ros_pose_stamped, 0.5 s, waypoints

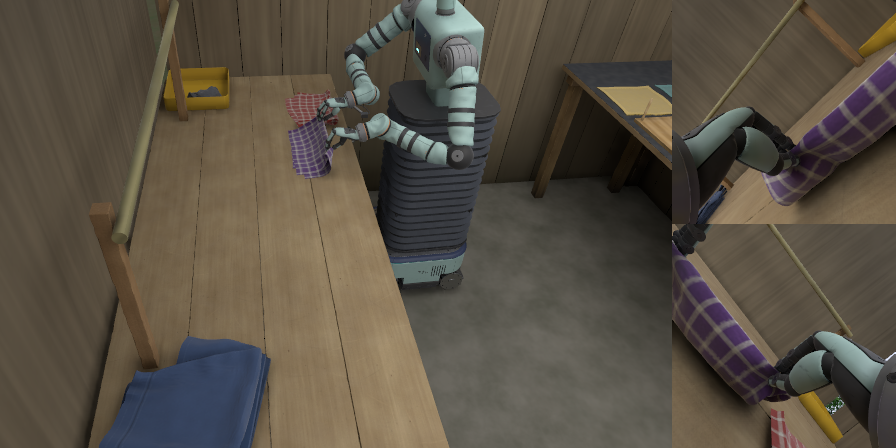R 463 30 883, 62 0 -79, 78 16 61, 0, tips 14 29 105, 18 42 105, 4 41 105. L 464 228 880, 61 0 -79, -79 -3 -61, 0, tips 12 -26 105, 18 -38 104, 3 -38 105. Base. Camera 718 1785 1893, -14 -74 -66, -99 16 4
right_pose: {position: {x: 0.4634, y: 0.0295, z: 0.8826}, orientation: {x: 0.611, y: 0.721, z: 0.210, w: 0.248}}
right_gripper: {position: 0.0000}
right_thumb: {thumb_x: 0.0139, thumb_y: 0.0293, thumb_z: 0.1047}
right_index: {index_x: 0.0181, index_y: 0.0417, index_z: 0.1054}
right_middle: {middle_x: 0.0043, middle_y: 0.0407, middle_z: 0.1051}
left_pose: {position: {x: 0.4641, y: 0.2279, z: 0.8799}, orientation: {x: -0.680, y: 0.658, z: -0.233, w: 0.223}}
left_gripper: {position: 0.0000}
left_thumb: {thumb_x: 0.0120, thumb_y: -0.0260, thumb_z: 0.1045}
left_index: {index_x: 0.0179, index_y: -0.0382, index_z: 0.1041}
left_middle: {middle_x: 0.0031, middle_y: -0.0379, middle_z: 0.1052}
base: {forward: 0.0000, left: 0.0000, turn_left: 0.000}

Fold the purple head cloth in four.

right_pose: {position: {x: 0.4259, y: 0.0288, z: 0.8551}, orientation: {x: 0.606, y: 0.710, z: 0.229, w: 0.275}}
right_thumb: {thumb_x: 0.0185, thumb_y: 0.0675, thumb_z: 0.0827}
right_index: {index_x: 0.0142, index_y: 0.0149, index_z: 0.0891}
right_middle: {middle_x: 0.0042, middle_y: 0.0281, middle_z: 0.0971}
left_pose: {position: {x: 0.4265, y: 0.2289, z: 0.8524}, orientation: {x: -0.672, y: 0.650, z: -0.255, w: 0.246}}
left_thumb: {thumb_x: 0.0177, thumb_y: -0.0653, thumb_z: 0.0832}
left_index: {index_x: 0.0139, index_y: -0.0153, index_z: 0.0895}
left_middle: {middle_x: 0.0055, middle_y: -0.0246, middle_z: 0.0963}
